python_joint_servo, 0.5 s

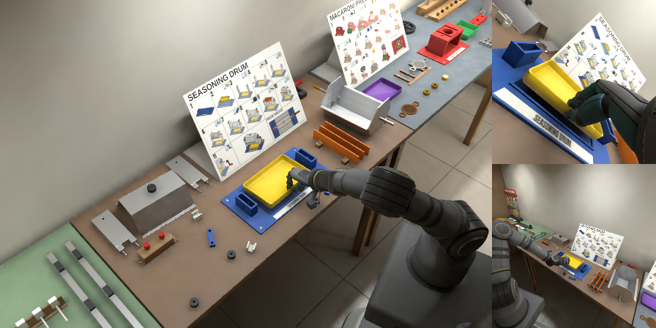R joints -47 46 -59 131 -19 -32 57, 505 -87 41, 27 -9 -96, 90 -32 29, 0, tips 13 34 104, 21 42 106, 5 44 105. Torso joints 520. Base. Camera 156 787 1116, 35 -60 -72, -87 -50 -1
arm.servo_j([-0.828, 0.807, -1.029, 2.287, -0.333, -0.559, 1.003])
arm.gripper.move(0.000)
arm.move_thumb(0.013, 0.034, 0.104)
arm.move_index(0.021, 0.042, 0.106)
arm.move_middle(0.005, 0.044, 0.105)
torso.move(0.520)
base.move(0.000, 0.000, 0.000)

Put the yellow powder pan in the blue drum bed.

arm.servo_j([-0.865, 0.932, -1.022, 2.297, -0.190, -0.635, 1.014])
arm.gripper.move(0.001)
arm.move_thumb(0.019, 0.062, 0.089)
arm.move_index(0.015, 0.026, 0.097)
arm.move_middle(0.003, 0.027, 0.094)
